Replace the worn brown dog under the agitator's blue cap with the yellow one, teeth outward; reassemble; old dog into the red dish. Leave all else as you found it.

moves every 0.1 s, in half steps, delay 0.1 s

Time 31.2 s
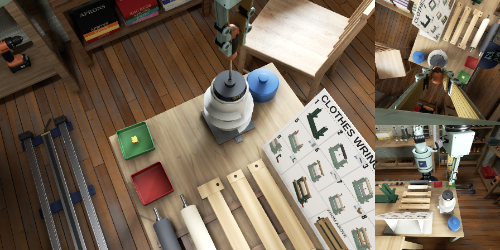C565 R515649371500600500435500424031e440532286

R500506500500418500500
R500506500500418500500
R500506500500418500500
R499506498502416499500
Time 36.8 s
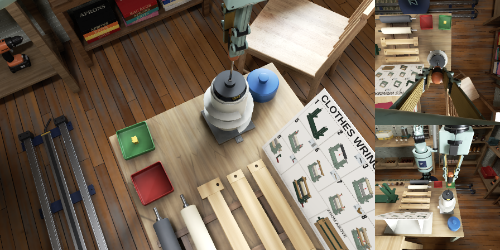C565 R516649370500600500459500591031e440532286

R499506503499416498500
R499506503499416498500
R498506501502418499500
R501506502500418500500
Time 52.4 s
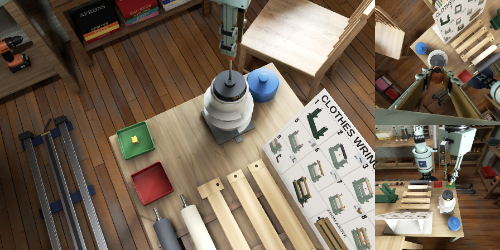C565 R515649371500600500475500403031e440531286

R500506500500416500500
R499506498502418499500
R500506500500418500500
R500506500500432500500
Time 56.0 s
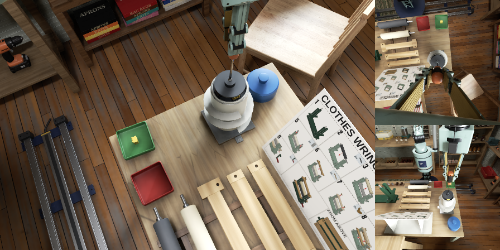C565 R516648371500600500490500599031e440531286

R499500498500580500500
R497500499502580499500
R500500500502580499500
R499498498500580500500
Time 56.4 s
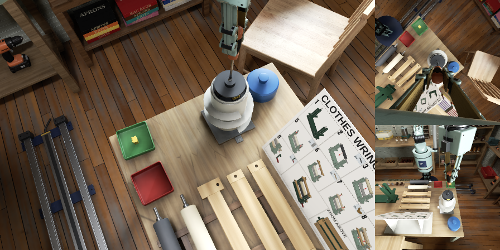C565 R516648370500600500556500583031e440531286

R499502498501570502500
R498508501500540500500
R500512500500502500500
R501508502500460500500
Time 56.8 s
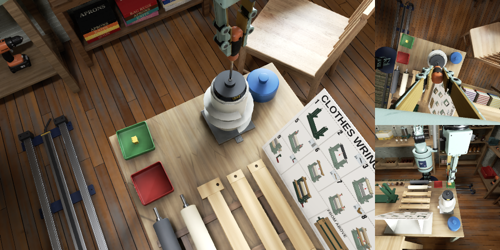C565 R516649370500600500584500554031e440531286

R502506499500430500500
R501506502500420500500
R500506500500418500500
R501506502500418500500
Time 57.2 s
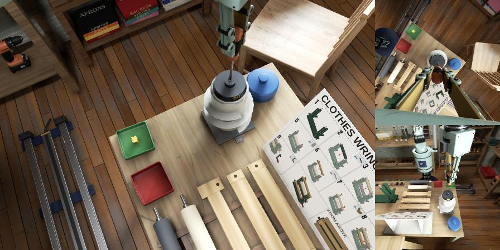C565 R516649370500600500548500588031e440531286

R501506502500418500500
R501506502500418500500
R500506500500416500500
R500506500500416500500
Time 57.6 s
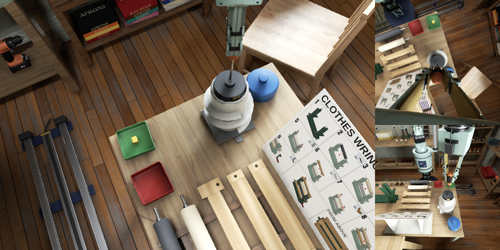C565 R516649371500600500488500599031e440532286

R498506501500418500500
R499506503500418500500
R499506503500418500500
R501506502500416500500
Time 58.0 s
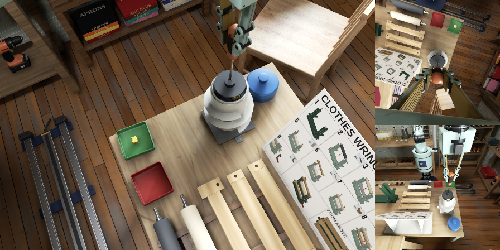C565 R516649371500600500439500579031e440531286

R500506500500416500500
R500506500502418499500
R498506501500418500500
R498506501500418500500
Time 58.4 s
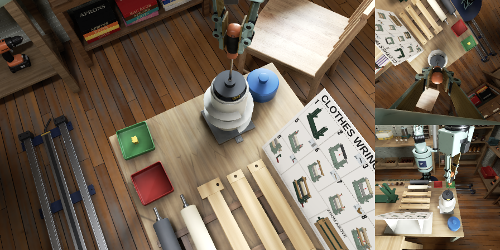C565 R516649371500600500404500529031e440531286

R498506501500418500500
R500506500500418500500
R500506500500416500500
R500506500500416500500
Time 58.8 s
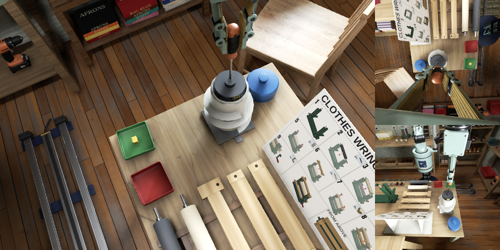C565 R515649371500600500405500469031e440531286

R500506500502416499500
R500506500500418500500
R500506500500418500500
R498506501500418500500
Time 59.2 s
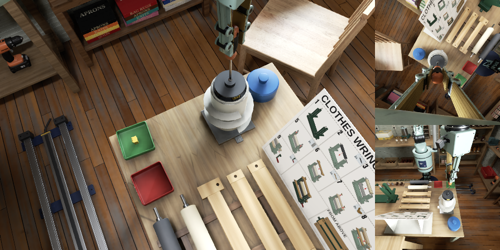C565 R515649371500600500441500419031e440531286

R499506498502418499500
R500506500500418500500
R500506500500416500500
R500506500500416500500
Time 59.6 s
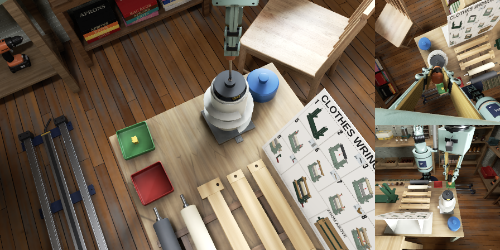C565 R515649370500600500506500400031e440531286

R499506498502418499500
R500506500500434500500
R501506502500466500500
R500506500500488500500
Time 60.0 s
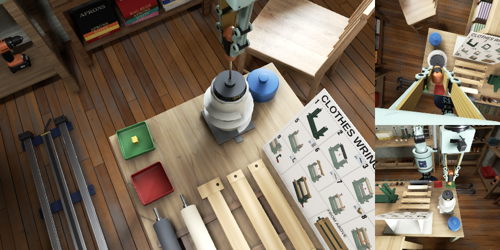C565 R515649370500600500555500416031e440531286

hold
hold
R501500502
R501492502500506500500
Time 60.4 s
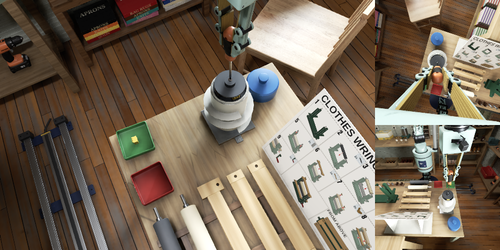C565 R515649370500600500557500418031e440531286

R500492500500534500500
R500494500502564499500
R501500502502578499500
R500498500500580500500
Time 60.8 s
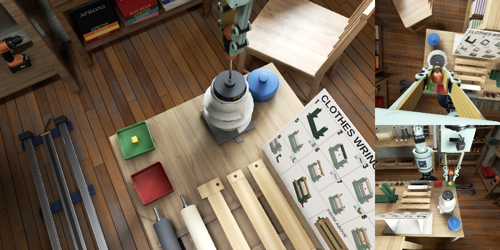C565 R515648370500600500527500404031e439530285

R500500500498580501500
R498500501498580501500
R499500503500580500500
R501498502500580500500
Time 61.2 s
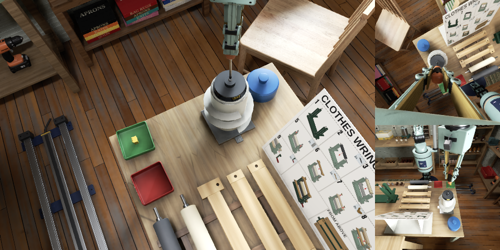C565 R515648371500600500466500406031e440531286

R503498501500580500500
R501500502500580500500
R500502500500580500500
R500500500500580500500
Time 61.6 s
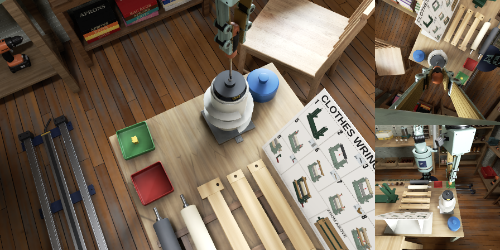C565 R515647371500600500418500443031e440531286

R500500500500580500500
R500500500500580500500
R502500499500582500500
R502500499500582500500
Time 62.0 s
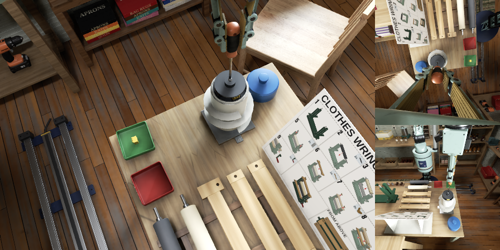C565 R515648371500600500400500493031e440531286

R500498500500580500500
R500500500500580500500
R500500500500580500500
R502500499500580500500
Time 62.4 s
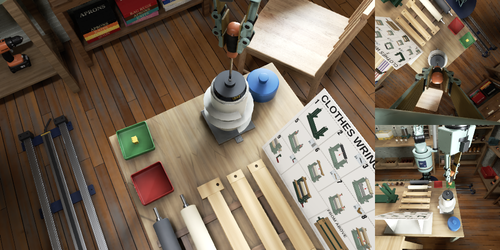C565 R516648371500600500419500558031e440531286

R502498499500580500500
R500500500500580500500
R500500500500580500500
R500500500500582500500
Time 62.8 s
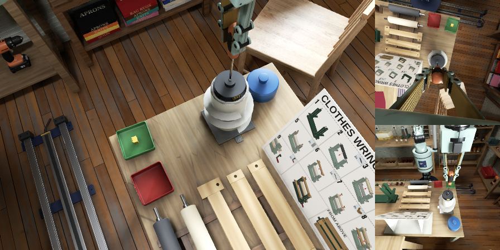C565 R516648371500600500460500592031e440531286

R499498498500582500500
R499500498500580500500
R500500500500580500500
R500500500500580500500
